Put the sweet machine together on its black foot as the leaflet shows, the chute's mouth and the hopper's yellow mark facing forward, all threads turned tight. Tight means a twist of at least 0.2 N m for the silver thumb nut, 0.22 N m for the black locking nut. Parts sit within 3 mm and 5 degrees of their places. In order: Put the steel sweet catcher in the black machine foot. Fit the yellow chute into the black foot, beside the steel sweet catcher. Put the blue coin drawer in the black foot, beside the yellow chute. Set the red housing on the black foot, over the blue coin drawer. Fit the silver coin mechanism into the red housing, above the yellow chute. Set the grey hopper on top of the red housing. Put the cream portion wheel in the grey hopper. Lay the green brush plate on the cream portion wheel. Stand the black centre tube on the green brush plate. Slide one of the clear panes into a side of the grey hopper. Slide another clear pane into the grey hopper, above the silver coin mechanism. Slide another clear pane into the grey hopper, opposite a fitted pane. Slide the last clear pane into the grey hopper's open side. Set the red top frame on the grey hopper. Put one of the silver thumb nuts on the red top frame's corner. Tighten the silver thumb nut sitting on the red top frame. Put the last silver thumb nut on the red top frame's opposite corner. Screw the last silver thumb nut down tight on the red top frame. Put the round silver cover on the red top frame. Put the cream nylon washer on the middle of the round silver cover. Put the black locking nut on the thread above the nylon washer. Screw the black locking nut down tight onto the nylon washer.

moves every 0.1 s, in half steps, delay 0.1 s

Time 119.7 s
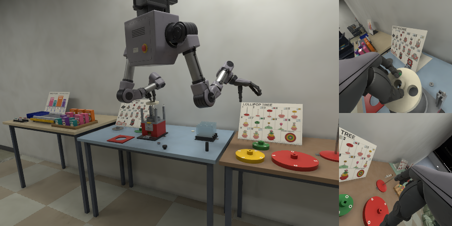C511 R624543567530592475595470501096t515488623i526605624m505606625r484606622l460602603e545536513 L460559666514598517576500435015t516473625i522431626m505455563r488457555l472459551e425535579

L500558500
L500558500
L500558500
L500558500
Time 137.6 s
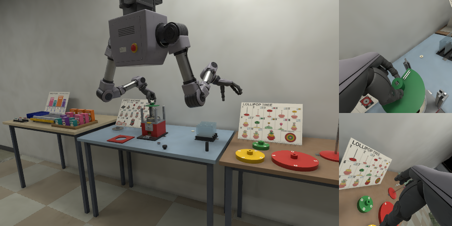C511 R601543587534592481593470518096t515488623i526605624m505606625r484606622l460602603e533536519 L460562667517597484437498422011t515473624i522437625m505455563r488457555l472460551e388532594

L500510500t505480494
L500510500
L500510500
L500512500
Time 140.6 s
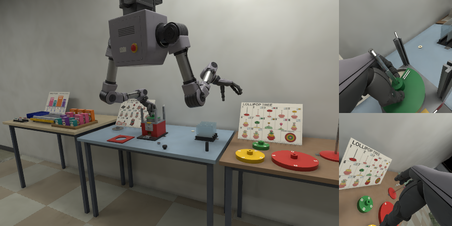C511 R601543587534592481593470518096t515488623i526605624m505606625r484606622l460602603e533536519 L460587667517597484437498422022t515480624i523428626m505456567r488459560l473462554e395535587

L500494500i500499500m500500506r500502506l500501505
L500470500m500501505r500500505l500500503
L500442500m500501504r500500503l500500502
L500420502r500500502
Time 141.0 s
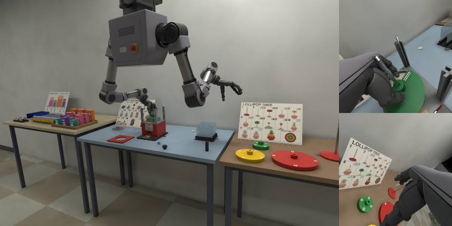C511 R601543587534592481593470518096t515488623i526605624m505606625r484606622l460602603e533536519 L460581667517597484437498422022t515479624i523428626m505457573r489460565l473462558e393535588

L500406500
L500400500
L503404494
L518426474
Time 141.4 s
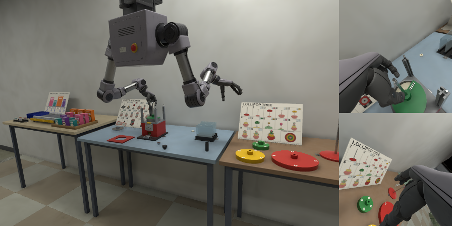C511 R601543587534592481593470518096t515488623i526605624m505606625r484606622l460602603e533536519 L460561667517597485437498422022t515479624i523428626m505457574r489460566l473462559e388532593

L535450448
L550478428
L552492424
L547500432
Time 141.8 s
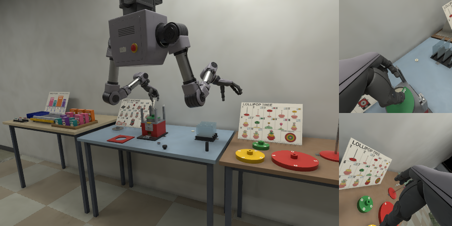C511 R601543587534592481593469518096t515488623i526605624m505606625r484606622l460602603e533536519 L469554654517597485437499422022t515479624i523428626m505457574r489460566l473462559e408538578

L535502446
L518502472
L507500491
hold
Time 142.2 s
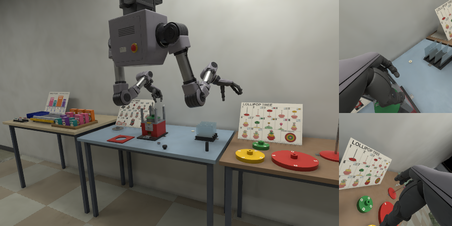C511 R601543587534592481593470518096t515488623i526605624m505606625r484606622l460602603e533536519 L474554647517597484437498422022t515479624i523428626m505457574r489460566l473462559e423537567

hold
hold
Lt500501500i500498500m500500501
Lt500508502i501490502m500499512
Lt500519501i502478501m500485535
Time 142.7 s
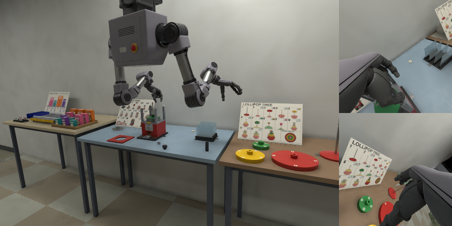C511 R601543587534592481593470518096t515488623i526605624m505606625r484606622l460602603e533536519 L474554647517597484437498422025t515481625i523425626m505457577r489460566l473462559e424537567

Lt500525500i502475500m500463547
Lt500525497i502478497m500442537
Li501487497m500457517
Lm500471502
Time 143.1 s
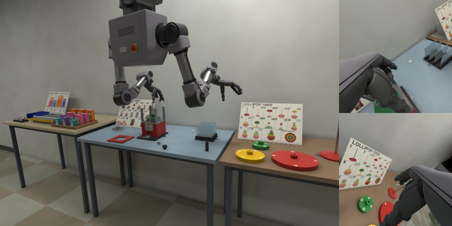C511 R601543587534592481593470518096t515488623i526605624m505606625r484606622l460602603e533536519 L474554647517597484437498422096t515511623i526397625m505403626r489460566l473462559e424537567

Lm500488499
hold
hold
hold
hold
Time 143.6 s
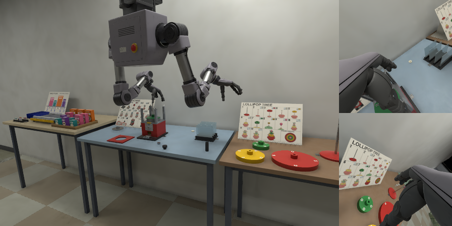C511 R601543587534592481593470518096t515488623i526605624m505606625r484606622l460602603e533536519 L474554647517597484437498422096t515512623i526396625m505394625r489460566l473462559e424537567

hold
B500497500
B498489500
B496480499
B494470499
B493461499
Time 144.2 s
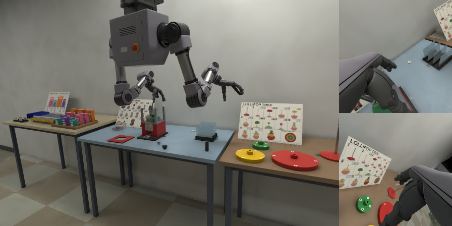C511 R605543583534592481593470518096t515488623i526605624m505606625r484606622l460602603e538536513 L478554642517597484437498422096t515512623i526396625m505394625r489460566l473462559e429537561

B491453499
B490447499
B488441499
B488437499
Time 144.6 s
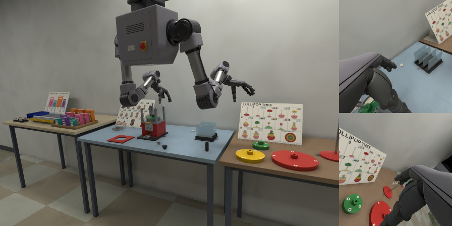C511 R620543567534592481594469518096t515488623i526605624m505606625r484606622l460602603e554536497 L493554627517597484437498423096t515512623i526396625m505394625r489460566l473462559e444537545

B487433499
B487431499
B486431499
B486432499
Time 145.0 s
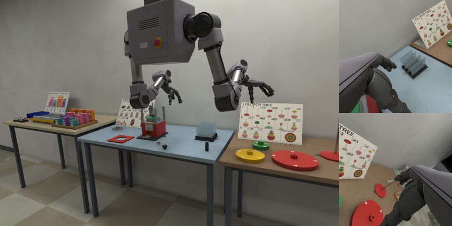C511 R642543542534592481594470518096t515488623i526605624m505606625r484606622l460602603e573536475 L515554603517597484437498423096t515512623i526396625m505394625r489460566l473462559e464537523

B487434499
B489440499
B489444499
B490451499
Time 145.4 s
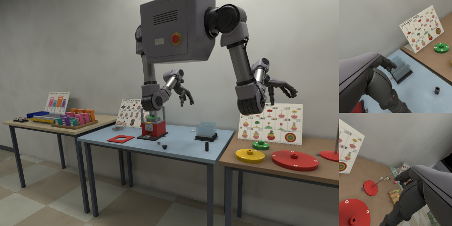C511 R660543522534592481594469517096t515488623i526605624m505606625r484606622l460602603e591536454 L534554583517597484436498423096t515512623i526396625m505394625r489460566l473462559e482537503

B492458499
B494467499
B495476499
B497485500
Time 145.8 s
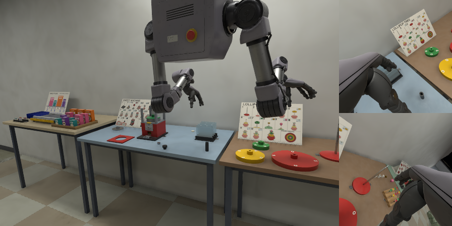C511 R671543510534592481594469517096t515488623i526605624m505606625r484606622l460602603e602536443 L545554571517597484436498423096t515512623i526396625m505394625r489460566l473462559e493537492

hold
hold
hold
hold
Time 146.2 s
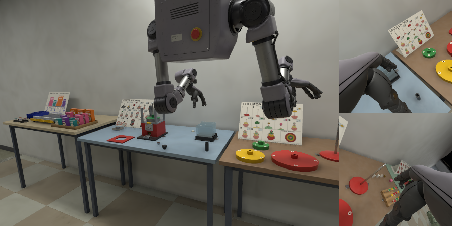C511 R671543509533592481594470517096t515488623i526605624m505606625r484606622l460602603e603536442 L545554570517597484436498423096t515512623i526396625m505394625r489460566l473462559e494537491

hold
hold
hold
hold
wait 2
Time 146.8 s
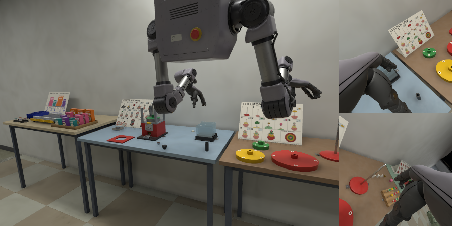C511 R672543509534592481594470517096t515488623i526605624m505606625r484606622l460602603e603536442 L545554570517597484436498423096t515512623i526396625m505394625r489460566l473462559e494537491

L509526495504514503500t500493501i500502500m500503500
L517554490505530505500t500489501i499506500m500506500
L523574491507544507500t500487501i499508500m500509500
L523582497509552507500t500488500i499508499m500511500
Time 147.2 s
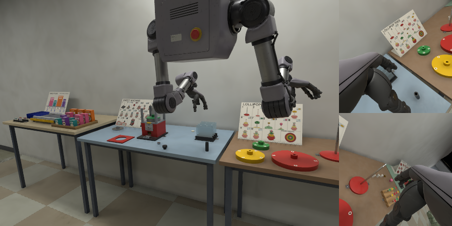C511 R672543509534592481594470517096t515488623i526605624m505606625r484606622l460602603e603536442 L548564568510598485422498437085t515502624i525403626m505399625r489460566l473462559e493538491

L522586499511556506500t500489500i499508499m500511500
L523588497512556504500t500489500i499509500m500511500
L521588497512556502500t500489500i499510500m500511500
L520586499512556502500t500494500i499511500m500511500
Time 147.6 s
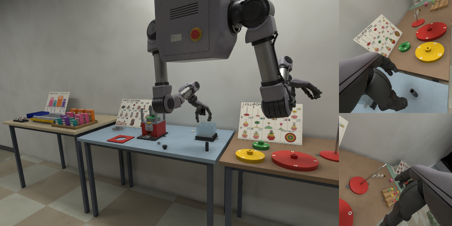C511 R672543509534592481594469517096t515488623i526605624m505606625r484606622l460602603e603536442 L553585568501600491402499479056t515487624i524416625m505415625r489460566l473462559e491539498

L520584499512554500500t500496500i499511500m500511500
L521580497510552499500t500497500i500505500m500505500
L517570496508546499500i500504500m500505500
L512552498508534499500t500497500
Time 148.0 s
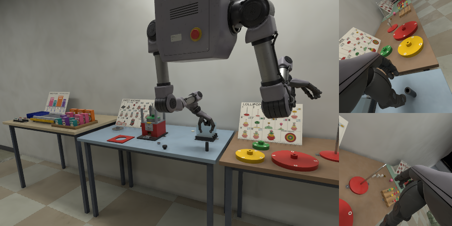C511 R672543509534592481594469517096t515488623i526605624m505606625r484606622l460602603e603536442 L557601568500600498401500514044t515484624i523424625m505424625r489460566l473462559e495539506

L506532499506520499500t500501500i500501500m500501500
Lt500494500i500503500m500502500r500500499
Lt500499500i500501500m500501500r500500501
Lt500498500i500501500r500500501
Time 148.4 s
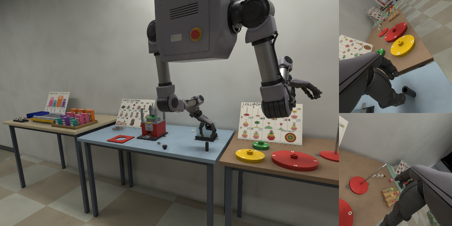C511 R672543509534592481594470517096t515488623i526605624m505606625r484606622l460602603e603536442 L558604568500600500402500520039t515480624i523426625m505426625r489460566l473462559e496539507

Li500499500
hold
Lr500500499
hold
L500502500
L502518500
L502536500
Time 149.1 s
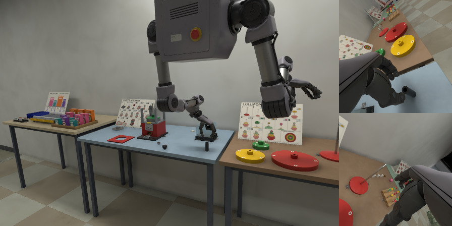C511 R672543509534592481594470517096t515488623i526605624m505606625r484606622l460602603e603536442 L558605568500600500402500520040t515481624i523426625m505426625r489460566l473462559e497539508

L500544500
L500546500
L500542500
L502536500
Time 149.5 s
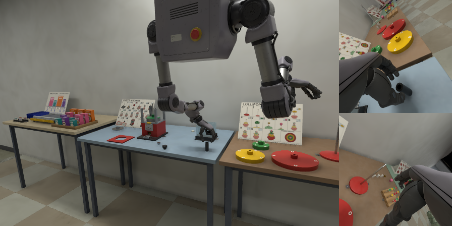C511 R672543509534592481594469517096t515488623i526605624m505606625r484606622l460602603e603536442 L558615568500600500402500520040t515481624i523426625m505426625r489460566l473462559e498539510

L500522500
hold
hold
hold
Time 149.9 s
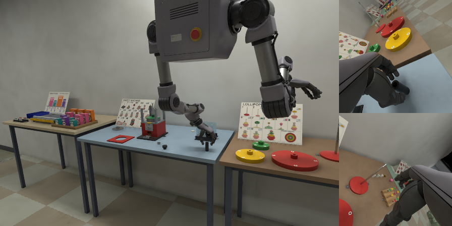C511 R672543509534592481594470517096t515488623i526605624m505606625r484606622l460602603e603536442 L558618568500600500402500520040t515481624i523426625m505426625r489460566l473462559e498539511

hold
Lt500497500i500503500m500503500
Lt500495500i500505500m500505500
hold
Lt500496500i500505500m500505500
Lt500496500i500505500m500505500
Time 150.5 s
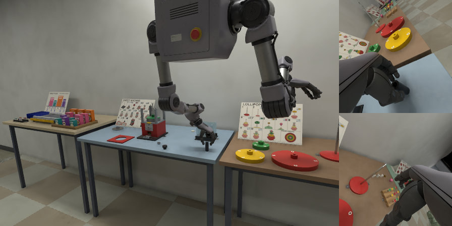C511 R672543509534592481594470517096t515488623i526605624m505606625r484606622l460602603e603536442 L558617568500600500402500520029t515476624i522432625m505432625r489460566l473462559e498539511

Li500505500m500505500
Lt500496500i500505500m500505500
Lt500496500i500505500m500505500
Lt500496500i500505500m500505500
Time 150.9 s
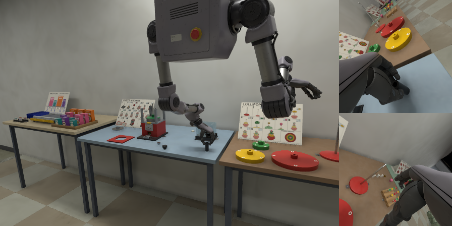C511 R672543509534592481594470517096t515488623i526605624m505606625r484606622l460602603e603536442 L558617568500600500402500520018t515471624i522438625m505438625r489460566l473462559e498539511

Lt500496500i500505500m500505500
Lt500501500i500505500m500500499
Lt500496499i500502499m500502499
Lt501487497i500504498m500505498r500500498l500500499
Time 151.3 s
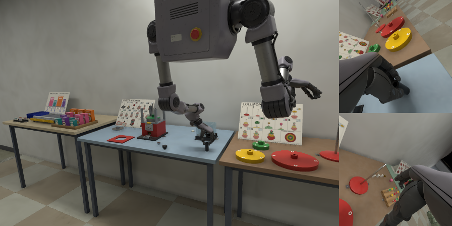C511 R672543509534592481594470517096t515488623i526605624m505606625r484606622l460602603e603536442 L558617568500600500402500520016t515472625i522441625m505440625r489460566l473462559e498539511

Lt501483495i500505498m500507498r500500497l500500497
L499482504r500500497
L497452508500496500500t501486496i499507498m500508497r500500497
L489420519500490500500i499509497r500500497l500500498
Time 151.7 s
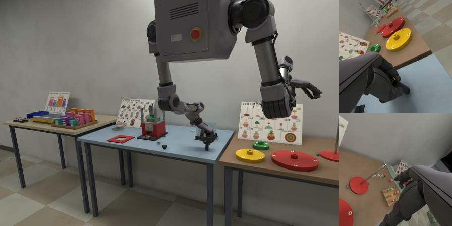C511 R672543509534592481594470517096t515488623i526605624m505606625r484606622l460602603e603536442 L558611569500600500402500517014t515469624i522440625m505440626r489460562l473462556e497539510

L484396528500484500500t501486496m500509496l500500498
L479384538500480500500t501484495i499510497m500510496r500500497l500500498
L479378538498478500500t502481494m500510495l500499498
L479376540498478500500r500499497l500499498
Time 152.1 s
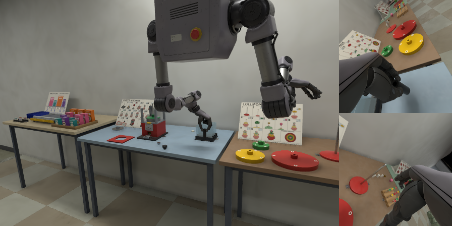C511 R672543509533592481594470517096t515488623i526605624m505606625r484606622l460602603e603536442 L553586576500600500400500503013t515469624i522441625m505441625r489460559l473462553e491539509

L479378540498480500500i499510496m500510495l500499498
L479376540500480500500l500499498
L479376540500478502500r500499499
L478378541498478502500
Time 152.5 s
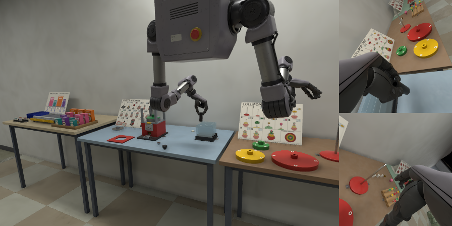C511 R671543509533592481594470517096t515488623i526605624m505606625r484606622l460602603e603536442 L549563584500600501401500490013t516469624i521441625m505441625r488459557l472461551e486538518

L476378545498476500500
L464394556500470500500
L448416570500462500500r500499499l500499500
L432442586500454500500
